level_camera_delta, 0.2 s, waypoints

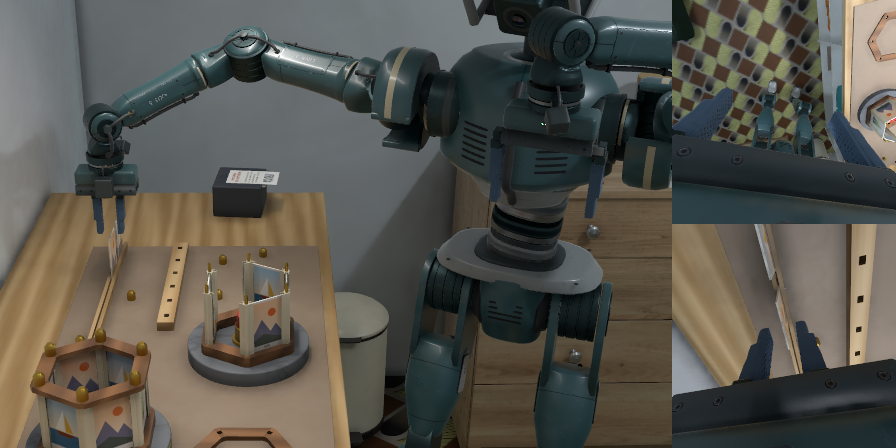R -414 814 1732, 0 100 -1, 100 0 5, 28. L 272 495 1160, 0 100 0, -93 0 38, 110. Base. Camera 934, 1 42 91, 100 -2 0

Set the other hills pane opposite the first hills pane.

R499526502500500500500 L500500500 B500500500
